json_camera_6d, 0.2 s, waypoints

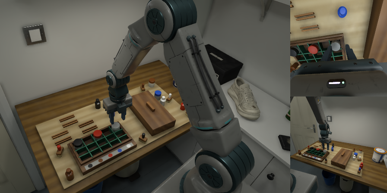R -119 97 945, -9 75 65, 84 -29 45, 43. Base. Camera 787, 9 -75 -65
{"arm": {"position": [-0.119, 0.097, 0.945], "rotation": [-0.530, -0.590, 0.609, 0.843, -0.292, 0.451], "gripper": 0.043}, "base": [0.000, 0.000, 0.000]}

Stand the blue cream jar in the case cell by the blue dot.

{"arm": {"position": [-0.088, 0.061, 0.965], "rotation": [-0.424, -0.621, 0.659, 0.901, -0.219, 0.374], "gripper": 0.043}, "base": [0.000, 0.000, 0.000]}
